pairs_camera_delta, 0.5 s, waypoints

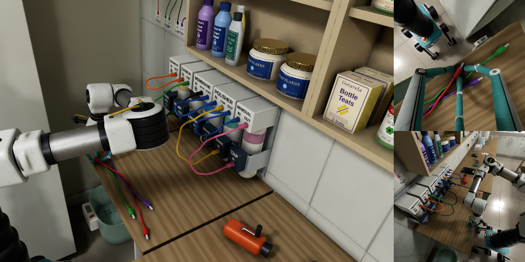R -384 107 1198, -21 77 60, 52 -43 74, 26, tips 0 -20 200, 18 10 200, -15 9 199. Base. Camera 780, 8 -84 -54

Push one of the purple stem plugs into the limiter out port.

position x=+1 y=+1 z=+1 rotation rx=-0.1 ry=+0.1 rz=+0.1 grip=-26 thumb thumb_x=+0 thumb_y=+21 thumb_z=-8 index index_x=-25 index_y=-15 index_z=-10 middle middle_x=+22 middle_y=-13 middle_z=-9 | base forward=+0 left=+0 turn_left=+0.0
